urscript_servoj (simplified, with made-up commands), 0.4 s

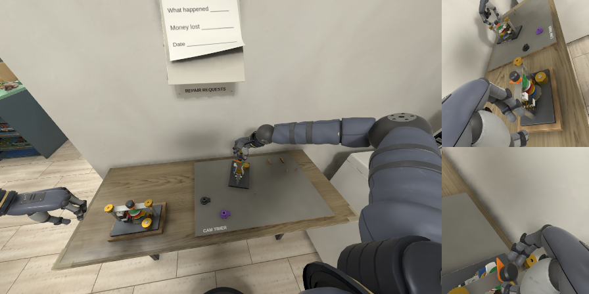R joints 101 60 -121 101 63 -37 48, 585 -303 1002, 1 1 -100, 98 17 1, 31, tips 14 23 124, 24 70 126, 7 70 126, -10 41 64, -22 40 57. L joints 76 74 -82 94 123 -66 -68, 483 329 1044, 1 -7 -100, -20 98 -7, 18, tips 15 -30 124, 24 -63 126, 6 -63 125, -10 -40 66, -21 -39 60. Torso joints 787. Base. Camera 130 -30 1508, 71 -27 -65, -35 -94 0
right: servoj([1.7668, 1.0532, -2.1152, 1.7660, 1.0961, -0.6495, 0.8293])
right: rq_move(171)
right: set_thumb([0.014, 0.023, 0.124])
right: set_index([0.024, 0.070, 0.126])
right: set_middle([0.007, 0.070, 0.126])
right: set_ring([-0.010, 0.041, 0.064])
right: set_little([-0.022, 0.040, 0.057])
left: servoj([1.3281, 1.2865, -1.4398, 1.6441, 2.1546, -1.1445, -1.1897])
left: rq_move(207)
left: set_thumb([0.015, -0.030, 0.124])
left: set_index([0.024, -0.063, 0.126])
left: set_middle([0.006, -0.063, 0.125])
left: set_ring([-0.010, -0.040, 0.066])
left: set_little([-0.021, -0.039, 0.060])
set_torso([0.787])
set_base([0.000, 0.000, 0.0000])

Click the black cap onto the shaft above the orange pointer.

right: servoj([1.8468, 1.1932, -2.1031, 1.8927, 1.1387, -0.7274, 0.7500])
right: set_ring([-0.010, 0.041, 0.065])
right: set_little([-0.021, 0.040, 0.058])
left: servoj([1.3287, 1.2875, -1.4397, 1.6467, 2.1537, -1.1438, -1.1880])
left: rq_move(206)
left: set_thumb([0.015, -0.030, 0.125])
left: set_index([0.024, -0.064, 0.126])
left: set_middle([0.006, -0.064, 0.125])
